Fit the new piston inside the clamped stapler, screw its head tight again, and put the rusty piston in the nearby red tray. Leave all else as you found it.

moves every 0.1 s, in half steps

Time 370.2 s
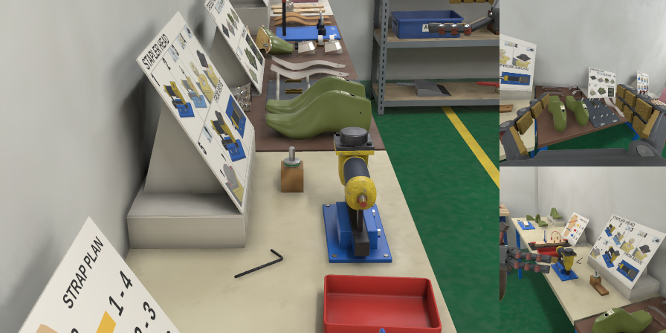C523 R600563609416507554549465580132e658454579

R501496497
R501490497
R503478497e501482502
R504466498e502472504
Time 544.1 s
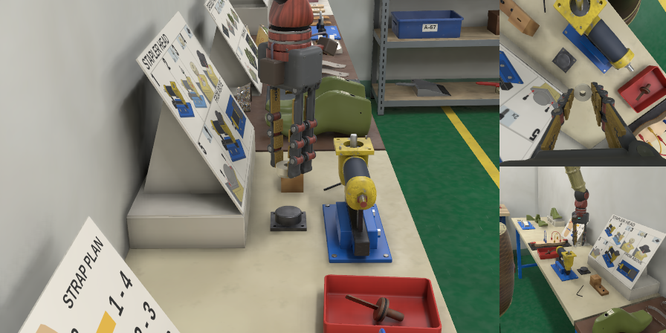C523 R514595493499600499567500426037e576445510

R536418532
R555450548
R572478562
R581490571
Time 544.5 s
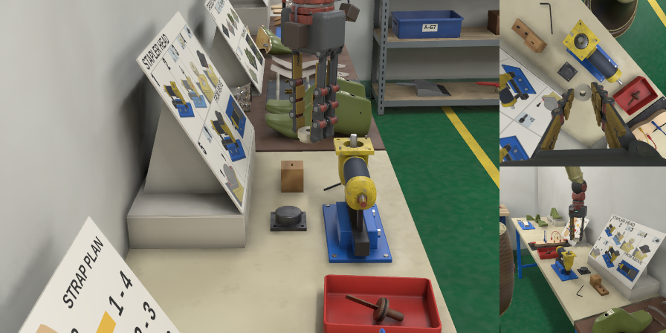C523 R526587502500600499567500426037e585433515

R585496576
R584498574502500499500
R572502562
R557508549
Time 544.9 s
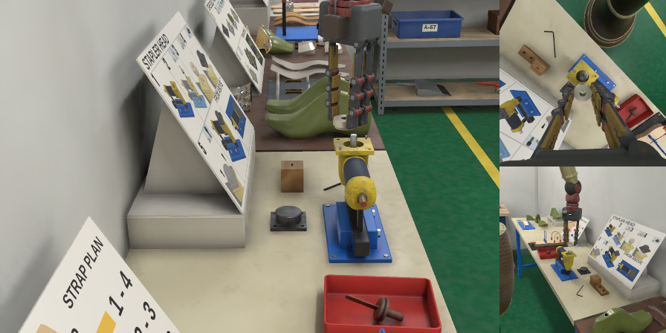C523 R541587515499600499567500426037e592427523

R533516529
R516524515
R504516505
hold
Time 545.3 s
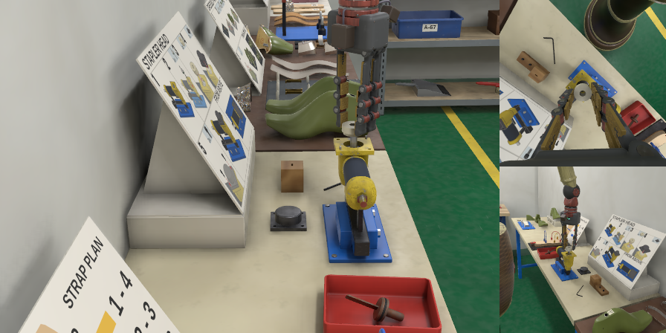C523 R543591518500600500567500426037e591429524

hold
hold
hold
hold
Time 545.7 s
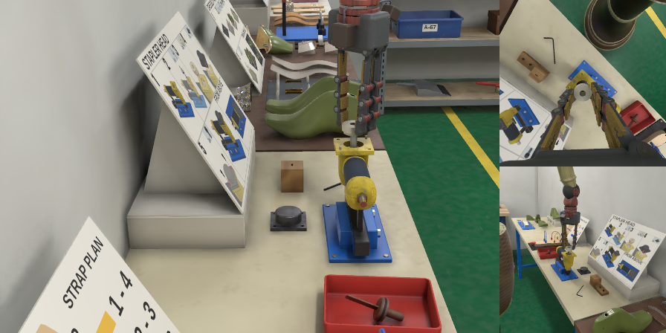C523 R544591518500600500567500426037e591428524

hold
hold
hold
hold
R503500503
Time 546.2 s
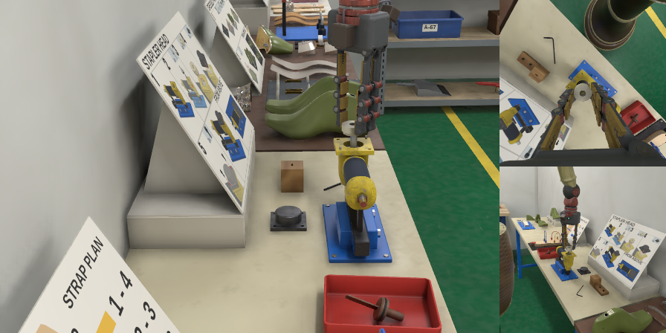C523 R544591518500600500567500426037e591428524

R504504505
R505508506
R504508505
R503508503
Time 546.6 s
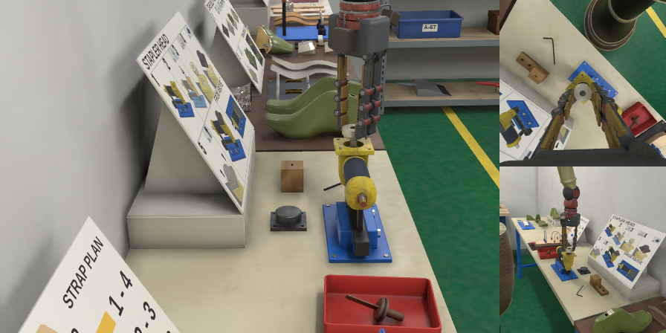C523 R544593519500600500567500426037e590429524

R503508501
R503508501
R503508501
R503508501
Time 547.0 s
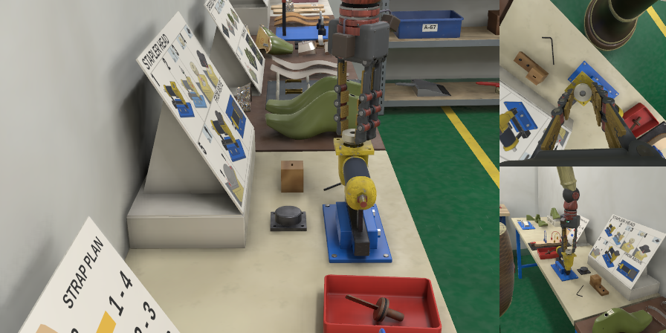C523 R544595519500600500567500426037e589431524

R503510501
R503510503
R503508503
R502506504
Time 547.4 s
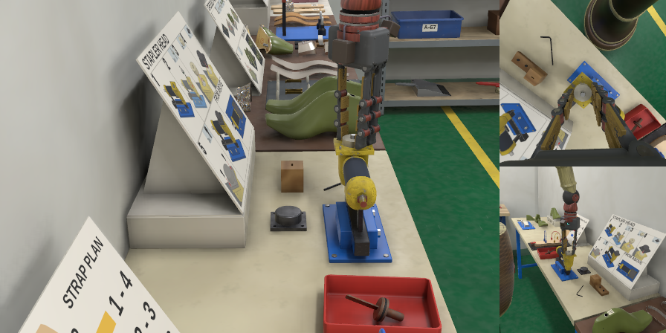C523 R544597519500600500567500426037e587433524

R503496501
hold
hold
hold
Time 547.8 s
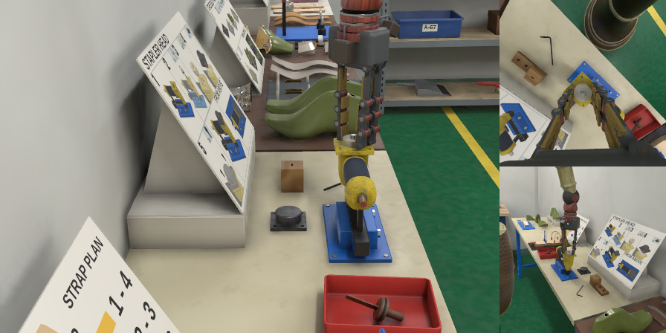C523 R544597518500600500567500426037e587433524

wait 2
R502496504500500500519
hold
R501498502
hold
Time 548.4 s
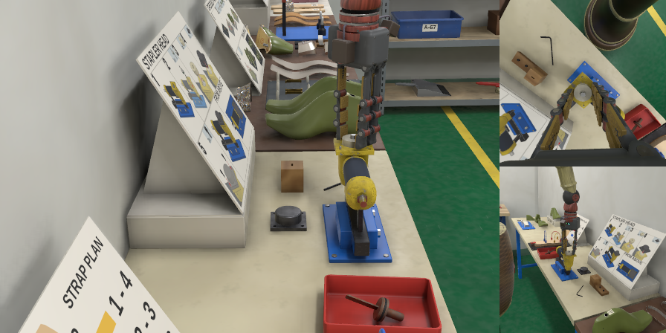C523 R544597519500600500567500426042e587433524

hold
hold
hold
hold
R503472501
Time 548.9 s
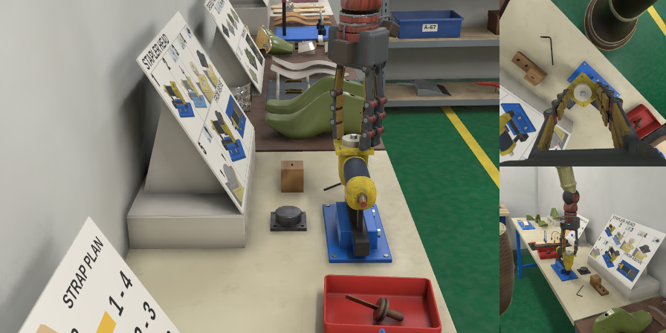C523 R544597519500600500567500426056e587433524

R501448502500498500500
R492440501501488502500
R485456500500474500500
R463476497500454500500
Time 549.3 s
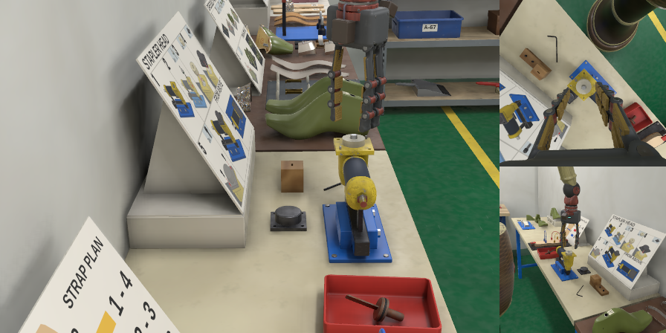C523 R543588518500600500573500432056e592427525

R447490495500436500500
R440500494502426499500
R442502493500424500500
R444498493501426502500
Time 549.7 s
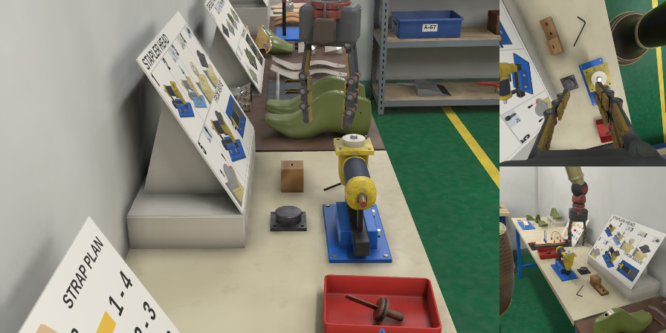C523 R531588517501600500596499473056e587430524

R445498494501426502500
R445498494501426502500
R446506496501426502500
R456530496501426502500
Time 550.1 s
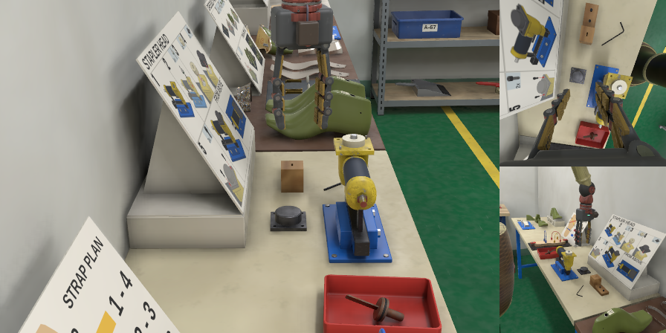C523 R519589515500600500597500524056e582435523

R471556498501430502514
R487584500501440502500
R496596502499452503500
R505596502498468501500
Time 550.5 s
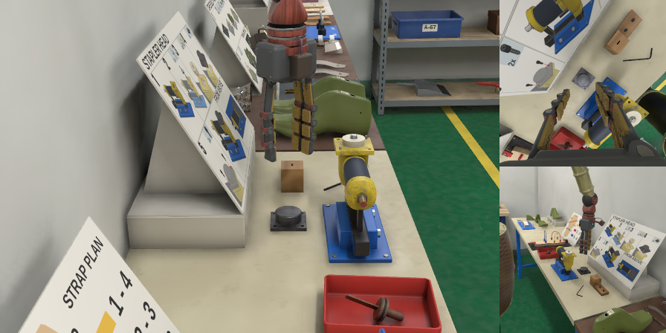C523 R515604515501600500578500562059e573447522

R505584502499484503500
R503570501501494502500
R504558500
R503534501
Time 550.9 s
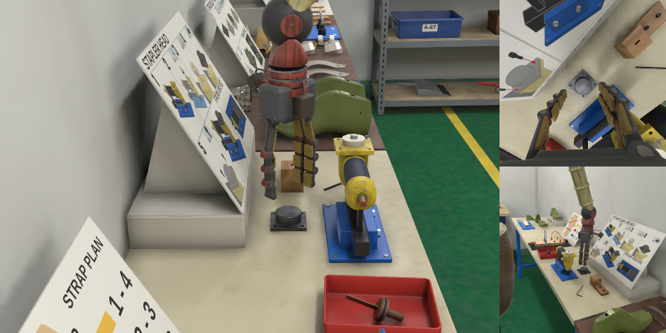C523 R515619515501600500573500568070e566459521

R503512503
hold
hold
hold
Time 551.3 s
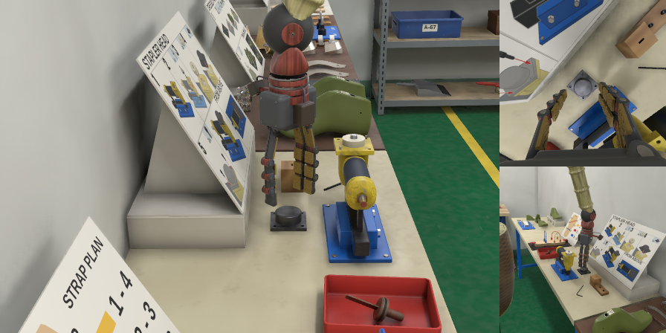C523 R515621515500600500573500568070e566460521

hold
hold
hold
R503510501500500500494
R503522501
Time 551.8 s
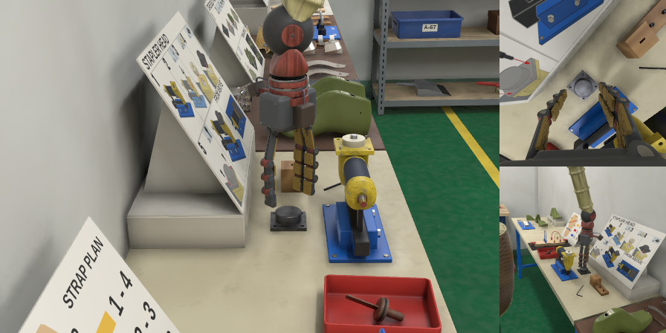C523 R515623515500600500573500568070e566461521

R503532501
R501528502499500503500
R503526501
R503522501
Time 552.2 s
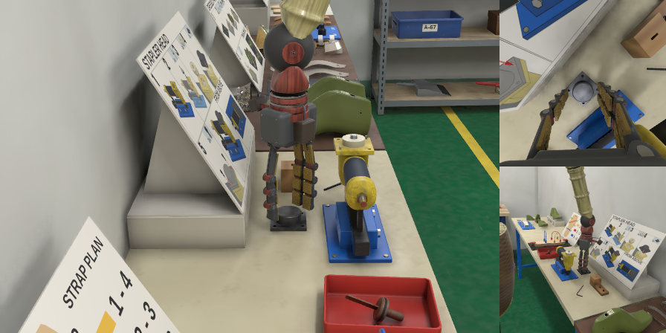C523 R515629515500600500573500568064e564466521

R503512501
hold
hold
R503496503500500500466
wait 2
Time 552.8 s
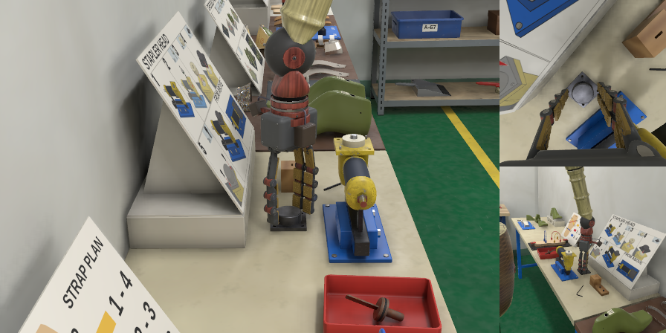C523 R515630515500600500573500568064e563468521

hold
hold
hold
hold
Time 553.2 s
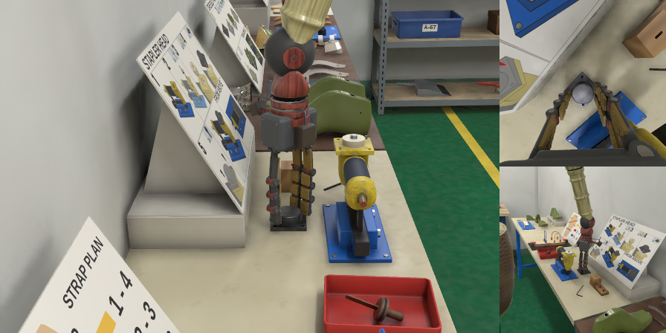C523 R515631515500600500573500568047e563468521

hold
hold
hold
hold
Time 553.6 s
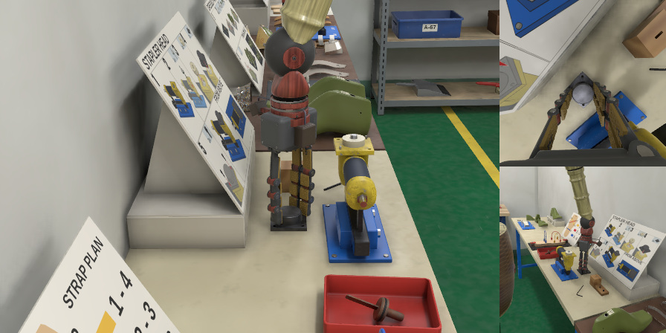C523 R515631515500600500573501568046e563468521

hold
R501472502
R501446502
R500416500
R503404501
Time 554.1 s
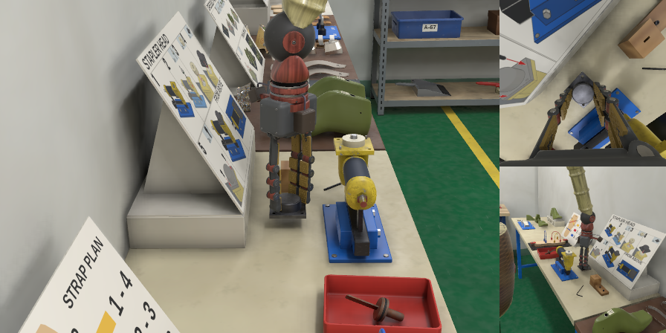C523 R515622515499600500573501568046e566461521

R501390502
R501382502
R503378501
R507382501
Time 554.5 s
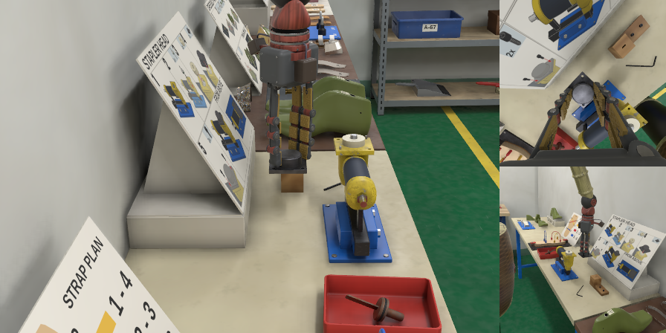C523 R515600515499600500573501568046e575444522

R524402504
R543426507501502497500
R569456511
R585478512
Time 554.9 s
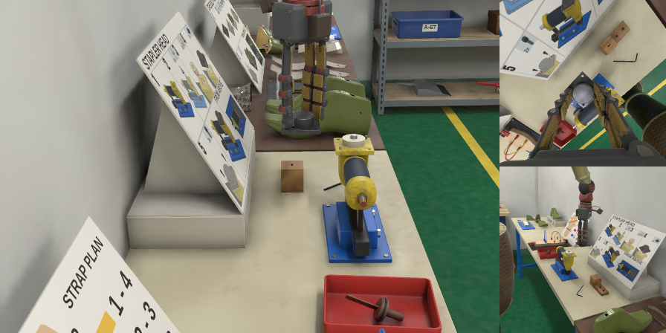C523 R523585516500600500574500567046e586432524

R598492513
R596496513
R577502511
R552512507
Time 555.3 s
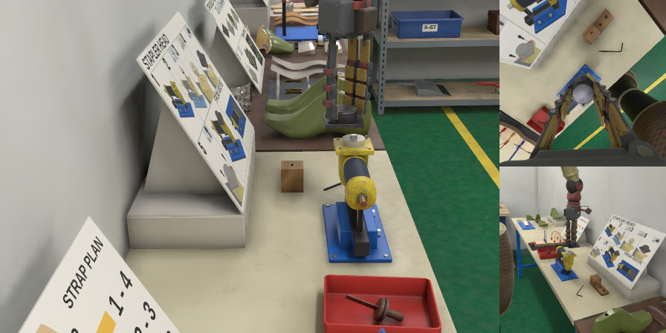C523 R541585518499600500574500567046e594426525

R526520504
R512524503
R505516502
hold
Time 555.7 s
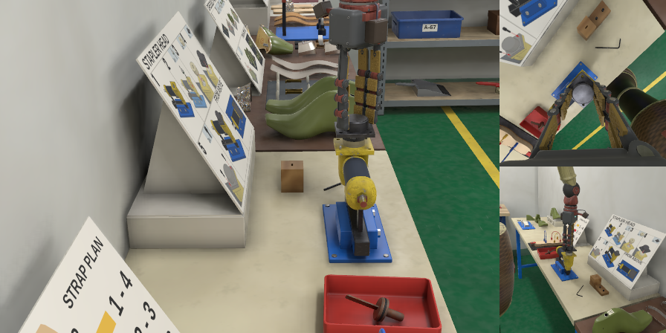C523 R544590518501600500574499567046e593428524

hold
hold
hold
hold
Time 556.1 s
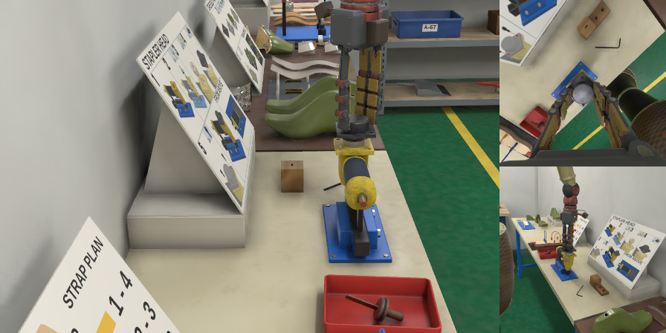C523 R544589518500600500574500567046e593428524

hold
hold
hold
hold
R502500504
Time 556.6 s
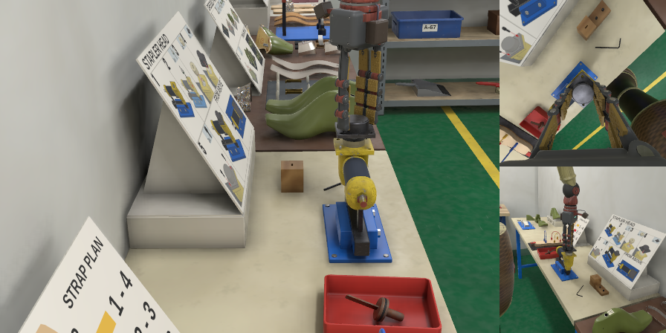C523 R544589518500600500574500567046e593428524

R500504504
R500508504
R501508502
R503508501
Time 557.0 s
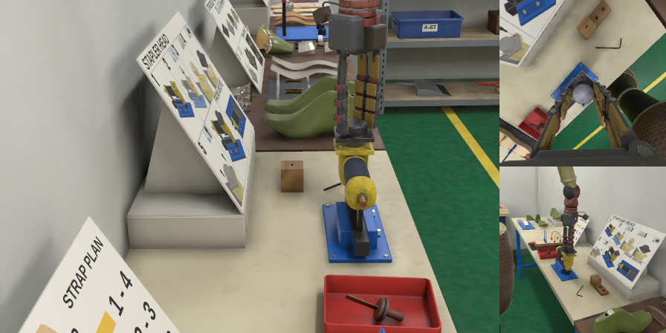C523 R544592519500600500574500567046e591429524

R503506501
R503506501
R503506501
R503508503
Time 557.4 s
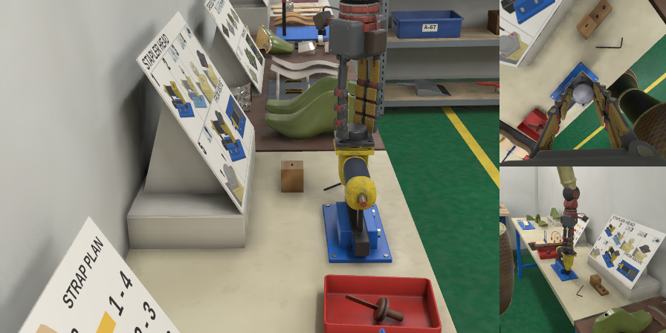C523 R544594518500600500574500567046e590430524

R502508504
R502508504
R503506501
R503496501
